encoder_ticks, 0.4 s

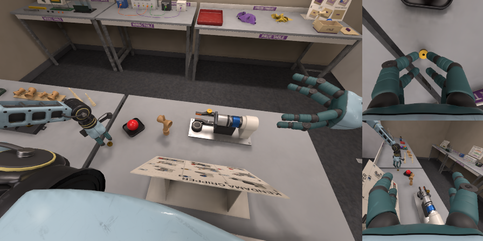R joints 21 44 0 113 116 -74 30, 455 -148 1223, 17 96 -20, 97 -13 21, 112, tips 19 -66 131, 19 66 131, -19 66 131, -19 -66 131. L joints 40 102 -80 111 -96 49 -99, 288 489 883, 0 0 -100, -37 -93 0, 13, tips 19 14 131, 19 -15 131, -19 -15 131, -19 15 131. Torso joints 790. Base. Camera 121 27 1481, 55 21 -81, 36 -93 0
2282,2551,2045,3333,3365,1210,2393,112,19,-66,131,19,66,131,-19,66,131,-19,-66,131,2498,3205,1137,3310,954,2611,920,13,19,14,131,19,-15,131,-19,-15,131,-19,15,131,790,0,0,2048

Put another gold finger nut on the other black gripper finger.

2282,2551,2045,3333,3365,1210,2393,112,19,-66,131,19,66,131,-19,66,131,-19,-66,131,2498,3202,1139,3313,949,2613,927,13,19,15,131,19,-15,131,-19,-15,131,-19,15,131,790,0,0,2048
